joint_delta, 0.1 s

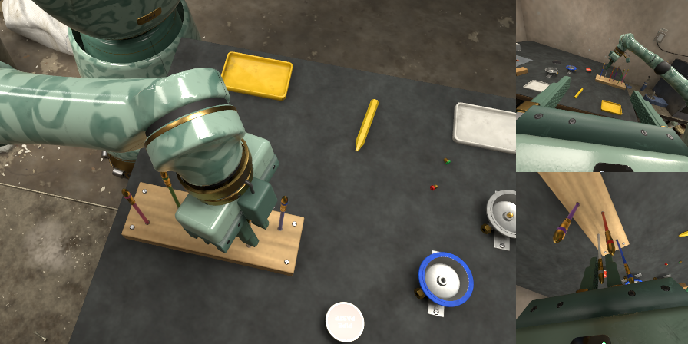R joints 126 21 -86 59 127 -107 50, 735 -148 108, 26 11 -96, -39 92 0, 14. L joints -47 72 100 141 141 -36 173, 455 258 241, 67 -74 -10, -74 -67 6, 110. Torso joints 104. Camera 861 -239 627, -32 24 -92, 60 80 0

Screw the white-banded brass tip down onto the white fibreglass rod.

R461484586431537436182500 L500499499500500500499500
